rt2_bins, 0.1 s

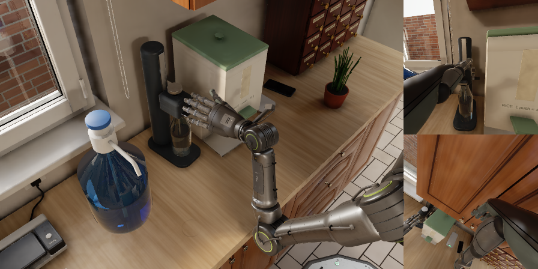R 593 -44 1752, 0 0 -100, 100 0 0, 114, tips 18 -13 147, 25 124 148, 5 125 149, -15 125 145, -33 123 122. L 677 187 1147, 55 -43 -72, -83 -41 -39, 35, tips 68 -123 88, 32 -170 116, 6 -182 122, -21 -172 116, -46 -142 107. Camera 57 865 2015, 50 -48 -72, -69 -72 -1

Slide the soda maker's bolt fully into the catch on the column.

0 127 128 128 128 128 128 0 128 128 128 128 128 128 128 128 128 128 128 128 128 128 128 126 122 132 109 132 128 176 127 128 128 128 128 128 128 128 128 128 128 128 128 128 128
